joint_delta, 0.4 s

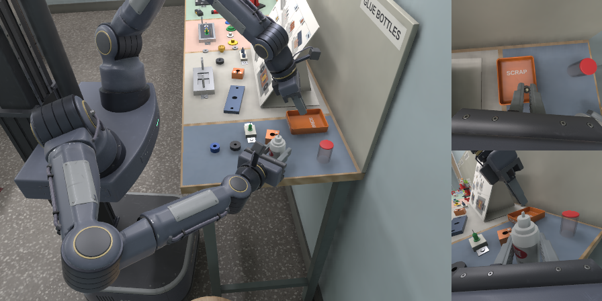R joints -119 -78 -116 103 3 17 73, 553 -100 42, 49 85 -18, 87 -50 0, 40. L joints -29 49 -11 81 -33 35 41, 620 34 78, 45 -1 -89, -2 -100 0, 9. Torso joints 485. Base. Camera 486 -771 681, -8 72 -69, 100 8 -3

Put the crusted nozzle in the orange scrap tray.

R500499500500500500499493 L503520486511484467531497 B500500500
